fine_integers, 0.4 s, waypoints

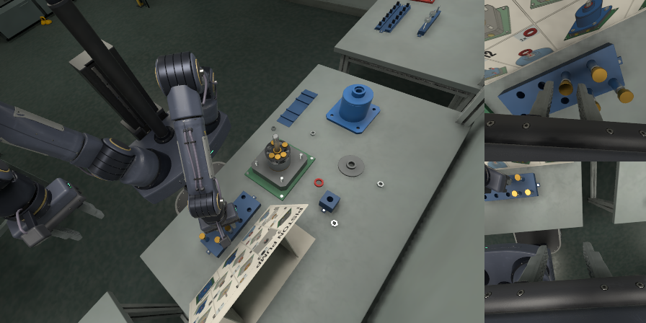R 302 -321 1202, 0 0 -100, 0 -100 0, 50. L 438 -113 888, 0 0 -100, -50 -87 0, 33. Base. Camera 733 -143 1649, -46 28 -84, 74 65 -19
30194,-32071,120216,-31398,-7,-11,5018,43774,-11330,88792,-30327,8123,57,3307,0,0,0

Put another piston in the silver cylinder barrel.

30183,-32035,120225,-31416,-8,-12,5018,43779,-11358,88697,-30300,8141,-15,907,2,-7,1
